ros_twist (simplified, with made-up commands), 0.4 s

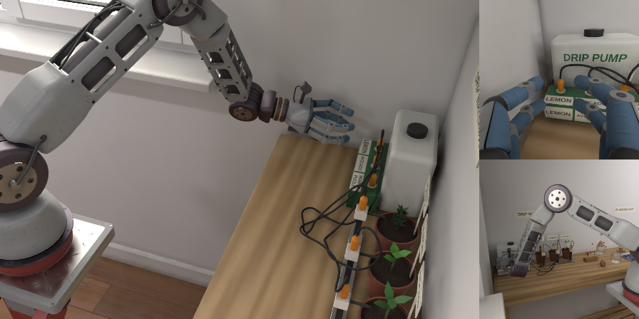R 809 -523 118, 18 -97 -18, -98 -18 -2, 40, tips 18 -28 147, 18 28 147, -18 28 147, -18 -28 146. Base. Camera -199 -598 809, 73 25 -63, 33 -95 0

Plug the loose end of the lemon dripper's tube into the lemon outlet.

twist: {linear: {x: -0.015, y: 0.081, z: 0.087}, angular: {x: 0.50, y: 0.09, z: 0.01}}
gripper: {position: 0.040}
thumb: {thumb_x: 0.000, thumb_y: 0.000, thumb_z: 0.000}
index: {index_x: 0.000, index_y: 0.000, index_z: 0.000}
middle: {middle_x: 0.000, middle_y: 0.000, middle_z: 0.000}
ring: {ring_x: 0.000, ring_y: 0.000, ring_z: 0.000}
cmd_vel: {linear: {x: 0.000, y: 0.000}, angular: {z: 0.000}}
